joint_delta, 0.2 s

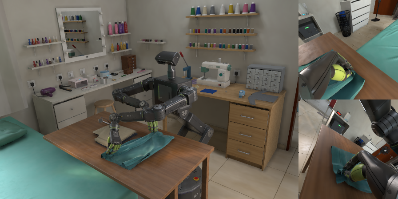R joints 77 29 -103 133 -154 41 -126, 285 89 825, 9 31 -95, 25 91 33, 0, tips 14 36 125, 23 51 126, 6 52 126, -13 47 122, -27 49 109. L joints 81 5 -88 47 40 -88 135, 698 124 832, 42 -10 -90, -16 -99 4, 0, tips 13 -41 124, 23 -50 126, 3 -51 126, -12 -47 122, -28 -49 110. Torso joints 323. Base. Camera 1264 1335 1644, -57 -75 -34, -79 62 -5

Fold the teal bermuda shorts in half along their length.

R497502499499496498499500t505530486i496482492m500489494r500499500l500501500 L498496499494497503501500t506472487i496517492m502511494r500500500l500500500 B500500500
